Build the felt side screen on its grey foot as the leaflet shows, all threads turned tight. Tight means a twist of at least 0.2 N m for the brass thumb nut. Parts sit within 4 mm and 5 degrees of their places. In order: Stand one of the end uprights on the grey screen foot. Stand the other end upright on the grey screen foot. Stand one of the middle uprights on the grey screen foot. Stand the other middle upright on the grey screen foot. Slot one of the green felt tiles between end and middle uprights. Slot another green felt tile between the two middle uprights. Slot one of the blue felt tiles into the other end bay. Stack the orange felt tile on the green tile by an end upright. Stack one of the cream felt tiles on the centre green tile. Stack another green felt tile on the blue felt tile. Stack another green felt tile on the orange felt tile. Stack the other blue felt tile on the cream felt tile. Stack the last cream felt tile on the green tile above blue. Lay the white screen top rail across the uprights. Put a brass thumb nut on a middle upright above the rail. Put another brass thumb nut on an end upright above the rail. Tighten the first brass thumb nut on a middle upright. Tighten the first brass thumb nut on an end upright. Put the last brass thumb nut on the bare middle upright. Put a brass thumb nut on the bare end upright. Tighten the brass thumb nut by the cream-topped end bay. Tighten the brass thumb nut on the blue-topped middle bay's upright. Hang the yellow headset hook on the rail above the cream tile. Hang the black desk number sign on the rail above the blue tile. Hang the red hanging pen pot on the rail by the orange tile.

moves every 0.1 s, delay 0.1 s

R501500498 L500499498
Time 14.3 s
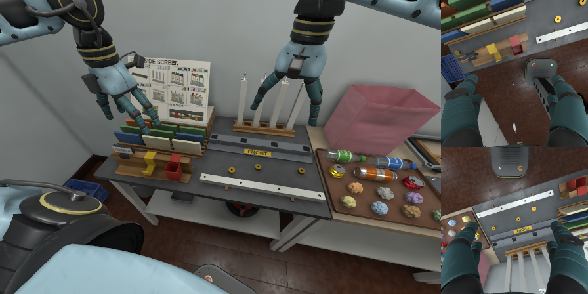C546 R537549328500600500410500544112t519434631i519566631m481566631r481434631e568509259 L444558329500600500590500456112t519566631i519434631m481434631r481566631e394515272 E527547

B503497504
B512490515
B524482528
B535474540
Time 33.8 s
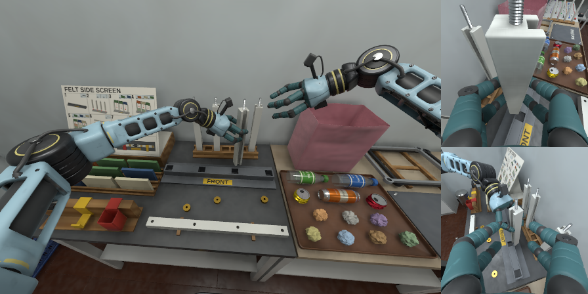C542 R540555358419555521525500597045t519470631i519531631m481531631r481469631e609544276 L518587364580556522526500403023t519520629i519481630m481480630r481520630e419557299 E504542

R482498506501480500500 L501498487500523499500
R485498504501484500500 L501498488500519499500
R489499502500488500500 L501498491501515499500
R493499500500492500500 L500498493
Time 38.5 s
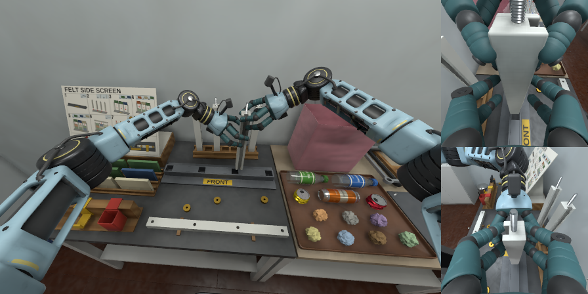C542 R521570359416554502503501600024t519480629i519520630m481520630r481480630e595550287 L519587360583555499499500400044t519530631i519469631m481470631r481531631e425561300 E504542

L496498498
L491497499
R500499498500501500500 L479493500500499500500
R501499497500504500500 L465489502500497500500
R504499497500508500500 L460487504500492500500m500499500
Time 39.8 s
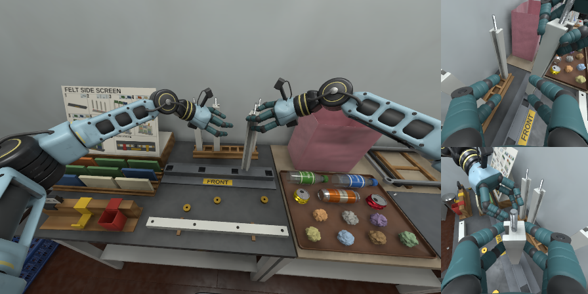C542 R528569358427555540549501587024t519480629i519520630m481520630r481480630e612546273 L502579368574556538545500411044t519530631i519469631m481469631r481531631e407552293 E504542

R512497494500524500500e511480481 L494491509500476499500
R512497494500524500500e508478483 L495491509501476499500
R512498494500524500500 L495491509500476500500
R512498495500524500500 L496491509500476500500
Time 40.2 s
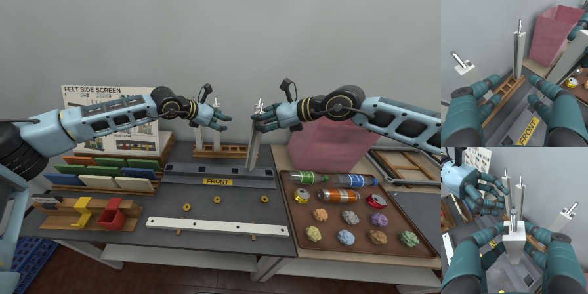C542 R533568358441555559571500571024t519480629i519520630m481520630r481480630e616539267 L500576372561555556568500426044t519530631i519469631m481469631r481531631e406543292 E504542

R512498495500524500500 L495491510500476500500
R512497495500525500500 L495492510501476500500
R512496495500525500500 L495491510501475499500
R511496496501525500500 L495491510501475499500
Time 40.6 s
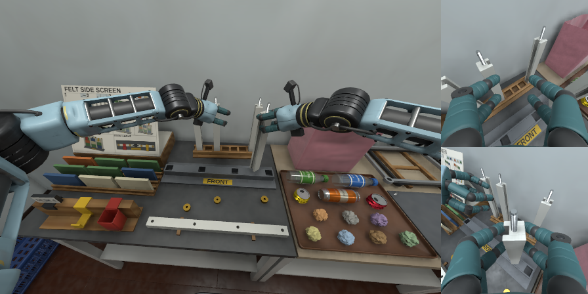C542 R537568356459555573587500549024t519480629i519520630m481520630r481480630e616535264 L498574376544556571585500447044t519530631i519469631m481469631r481531631e410540294 E504542

R511496496501525500500 L495491511501475499500
R511496496501525500500 L495491511500476500500
R511497497500525500500 L495491511500476500500
R511497497500524500500 L496491510500476500500
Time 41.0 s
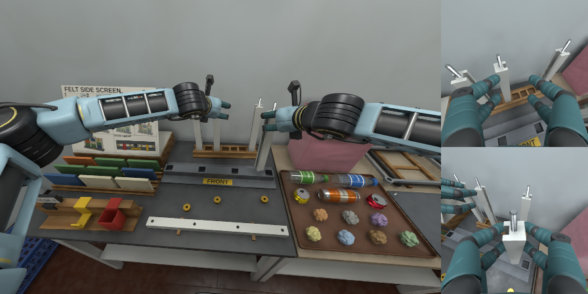C542 R542567356481555581597500522024t519480629i519520630m481520630r481480630e614533266 L496571380523555580596500472044t519530631i519469631m481469631r481531631e417539297 E504542

R510498496500523500500 L496491509501477500500
R508498496500519500500 L497493507501481500500
R506498497500515500500 L497495505501486500500
R503498498500509500500e491493507 L498497502500491500500
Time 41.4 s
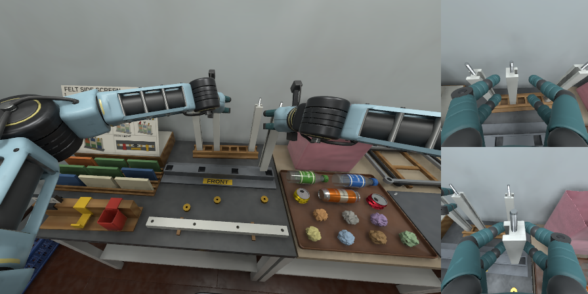C542 R546567355500555583600500500024t519480629i519520630m481520630r481480630e611532270 L494569383504555583600500495044t519530631i519469631m481469631r481531631e425537299 E504542

L498498501
hold
R500499498500501499500
hold
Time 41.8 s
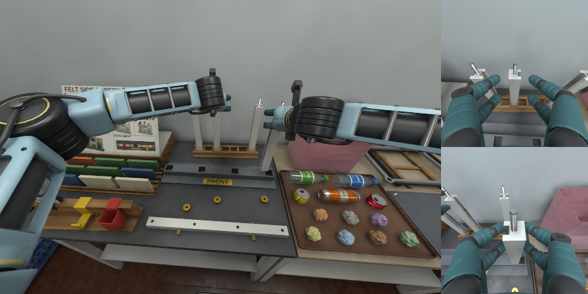C542 R546567355504555583600500496024t519480629i519520630m481520630r481480630e610530270 L494568384501555583600500499044t519530631i519469631m481469631r481531631e427537299 E504542

hold
hold
L499504501
L500509505
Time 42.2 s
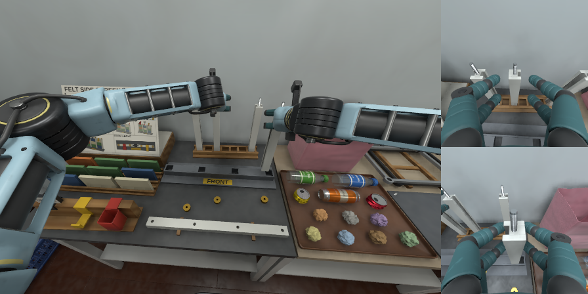C542 R546567355504555583600500495024t519480629i519520630m481520630r481480630e610530271 L494569384501555583600500499044t519530631i519469631m481469631r481531631e427537299 E504542

L500518512
R499499499 L500525518
L500528521
L500526521
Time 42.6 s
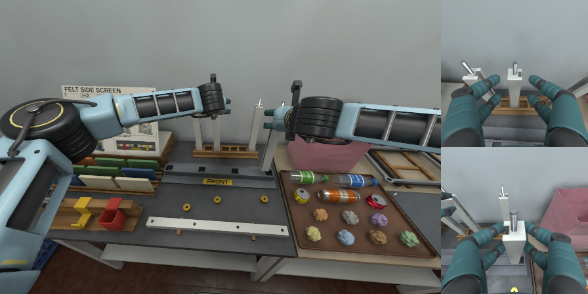C542 R546567355504555583600500495024t519480629i519520630m481520630r481480630e609530271 L494576389501555583600500499044t519530631i519469631m481469631r481531631e430541301 E504542

L500520518
L500514516t500494500i500506500m500506500r500494500
L500511513t500498500i500503500m500504500r500497500
L499508511t500490498i500515497m500516497r500485497
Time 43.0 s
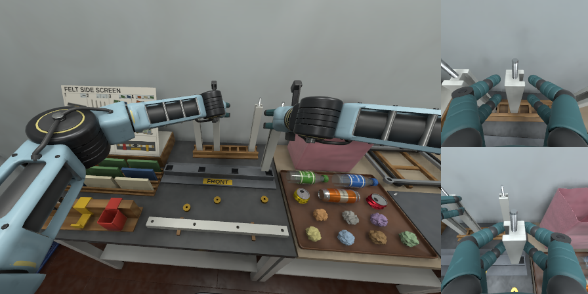C542 R546567355504555583600500495024t519480629i519520630m481520630r481480630e609530271 L494582396501555583600500499038t519527631i519472631m481472631r481528631e434544302 E504542

Lt500495500i500505500m500506500r500495500
Li500505500m500505500r500496500
L499500500t500500501m500501500
Lt500491497i500515495m500516494r500485495
Lt500483493i500527488m500528487r500472488
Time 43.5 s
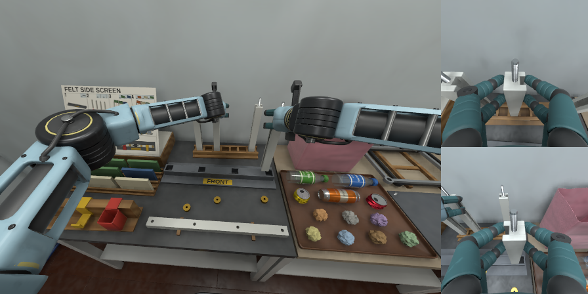C542 R546567355504555583600500495024t519480629i519520630m481520630r481480630e609530271 L494583397501555583600500499028t519523631i519478631m481478631r481523631e435546302 E504542

Lt500478490i500532483m500533483r500467483
R500499499500500501500 L499496499i500531484r500468484
R502499500 L499489498t500480492
R504499500499500501500 L498481497t500481492
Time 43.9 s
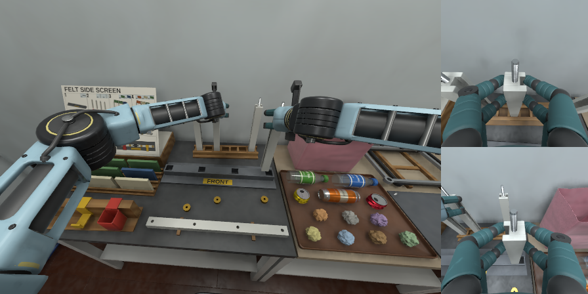C542 R546567355504555583600500495024t519480629i519520630m481520630r481480630e610530270 L494583398501555583600500499023t519520630i519480630m481480630r481520630e435545302 E504542

R505499501499500502500 L497473493
R507499501498500502500 L490469483500501500500e483482495
R510499503498500503500 L481468470500503499500
R513499505497500504500 L466474462499504499500
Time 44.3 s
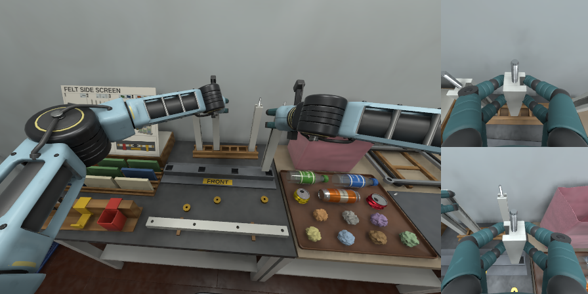C542 R548567356503557582600502495024t519480629i519520630m481520630r481480630e611531269 L492575395501555583600500498023t519520630i519480630m481480630r481520630e429540300 E504542

R516500506496500505500 L451482463497503497500
R519501507495500506500t500517494m500469484 L440489468495502496500
R521501509494500506500 L433494474494501495500
R521502509495500506500 L430497476494500495500
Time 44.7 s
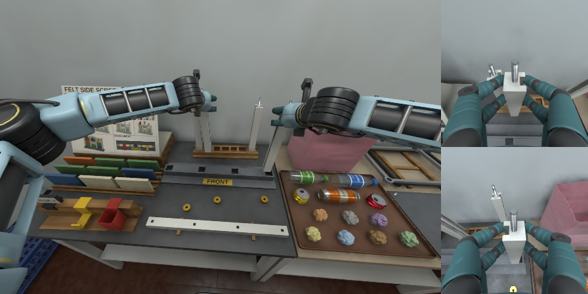C542 R554568359499561579600508495024t519480630i519519630m481520630r481480630e614533266 L477569383506557582600496495023t519520630i519480630m481480630r481520630e409538292 E504542

R520502508495500506500 L429498478494500495500
R518503506496500505500 L429499478493499495500
R514505504497500504500 L430499478493500495500e457509458
R510506503498500503500 L433500479494500495500e463508458
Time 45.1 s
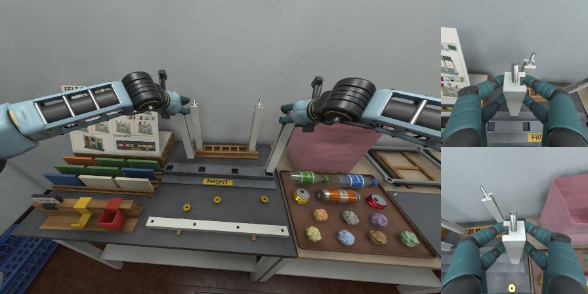C542 R560569362495565576599514495024t519480630i519519630m481520630r481480630e616535264 L455569376510562578599490495023t519520630i519480630m481480630r481520630e392541279 E504542

R507507502498501502500 L438501480494500495500
R504507500 L450505484
R502506499 L467509489497500497500
R501504499 L483511494
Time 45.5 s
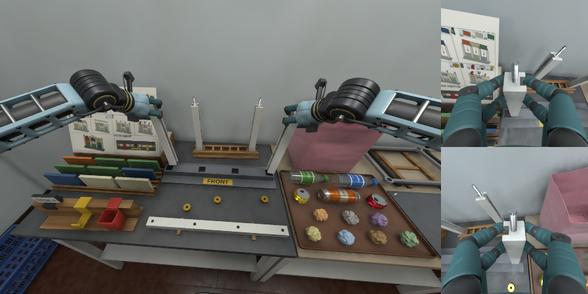C542 R563572363494567574599516494024t519480630i519519630m481520630r481480630e617536265 L436570370513566574599485496023t519520630i519480630m481480630r481520630e383544267 E504542

R501503499 L493509497
R500502499 L498505498499499500500
R500501498
R500500498 L500500498
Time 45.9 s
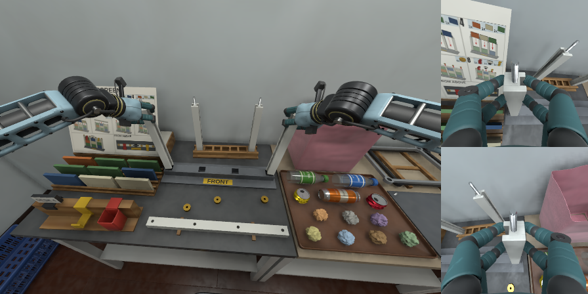C542 R563573363494567574599516493024t519480630i519519630m481520630r481480630e617537265 L433573369514567573599484496023t519520630i519480630m481480630r481520630e382545266 E504542

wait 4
L501499498
hold
R501499498
L501498499
hold
hold
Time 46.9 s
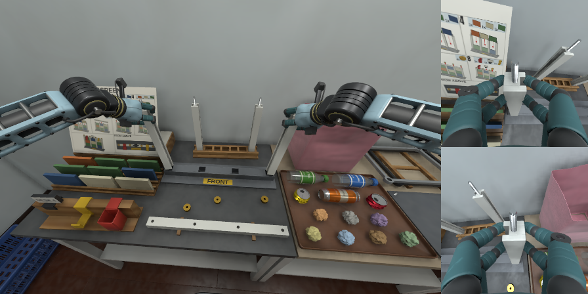C542 R563574363494567574599516494024t519480630i519519630m481520630r481480630e617537264 L433574369513567573599484497023t519520630i519480630m481480630r481520630e382545266 E504542

R500499499
R499500500 L501500499500501500500
R498502502500500501500 L502502502500501501500
R498504503 L503505503
R499506502 L502506502
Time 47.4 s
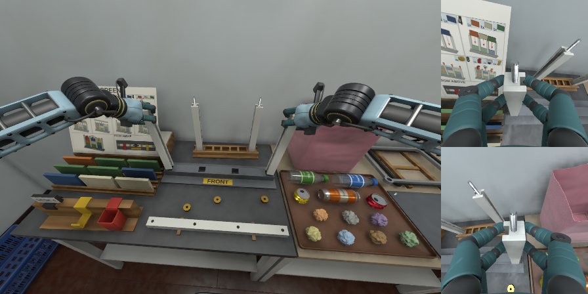C542 R562574364494567574598516494024t519480630i519519630m481520630r481480630e616537265 L433574370514567573599484496023t519520630i519480630m481480630r481520630e383545267 E504542

R501505500 L501505501
R501503499
R503501500 L499500500
R504500502 L497500502
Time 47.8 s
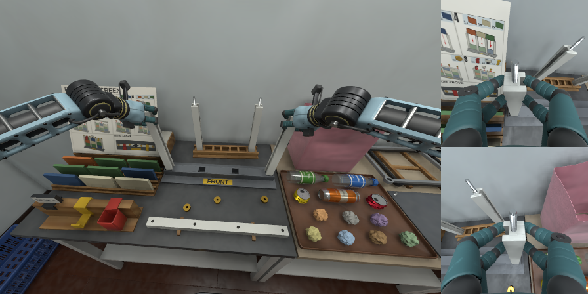C542 R563576365494567574598516494024t519480630i519519630m481520630r481480630e616538266 L434576371513567573599485496023t519520630i519480630m481480630r481520630e383545267 E504542

R506500503 L495500504
R506500503 L495499504
R503499500501500499500 L498499501501500502500
R496498495503500497500 L504498494504500503500
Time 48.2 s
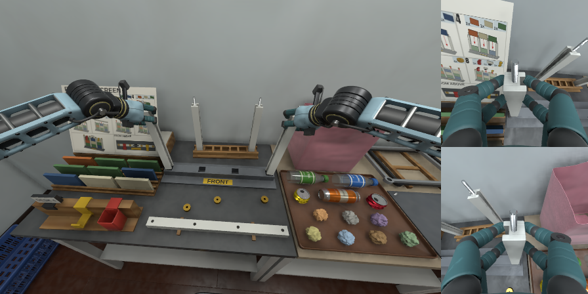C542 R564576366494567574598516494024t519480630i519519630m481520630r481480630e616538265 L432576372513567573599485496023t519520630i519480630m481480630r481520630e383545268 E504542

R489498489505500494500e498495501 L510498487506500505500
R484498484507500492500 L514498482508500507500
R481498481508500491500 L517498480509500508500
R480499481509500491500 L518499479509500508500
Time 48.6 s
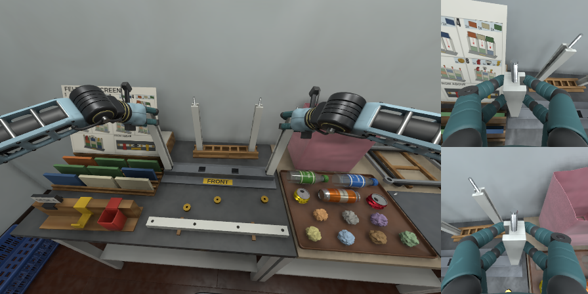C542 R560576362499562578599509494024t519480630i519519630m481520630r481480630e616537266 L436576368509562578600492495023t519520630i519480630m481481630r481520630e382546266 E504542

R482500483508500492500 L517500481509500507500
R486501486506500493500 L513501484507500506500
R490502490 L509502489
R493503493502500497500 L506503492
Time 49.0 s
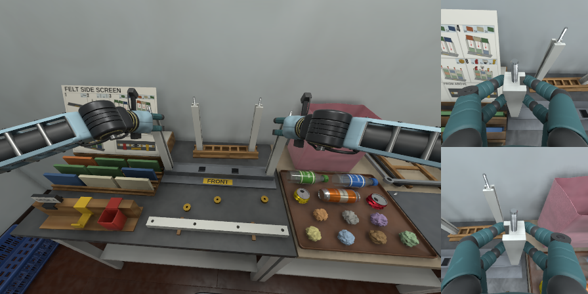C542 R555576358503556583600502495024t519480630i519519630m481520630r481480630e615536267 L441576363504556583600500495023t519520630i519480630m481480630r481520630e382547266 E504542

R496503496 L504503495
R498502497
hold
hold
